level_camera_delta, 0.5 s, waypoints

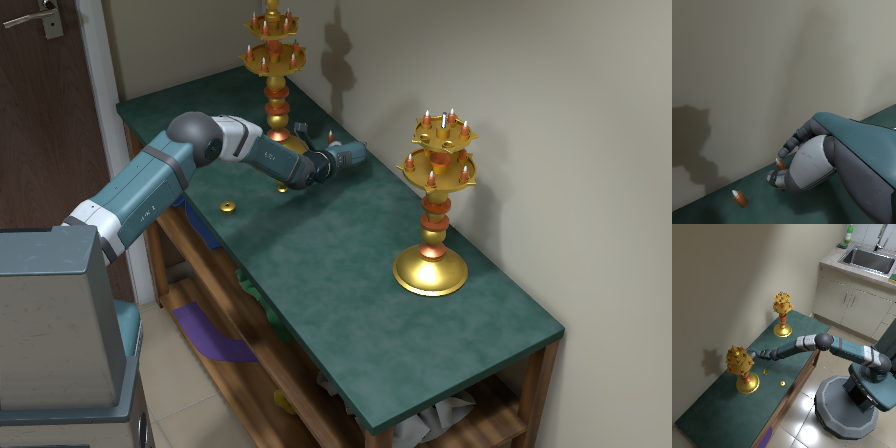R 29 1201 1702, -3 40 92, 100 0 3, 12, tips 15 28 125, 15 66 125, 7 43 74. Base. Camera 1253, 0 65 76, 100 0 0

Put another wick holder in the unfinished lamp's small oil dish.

R521524522500500500499t500499500i500500500m499500499 B500500500
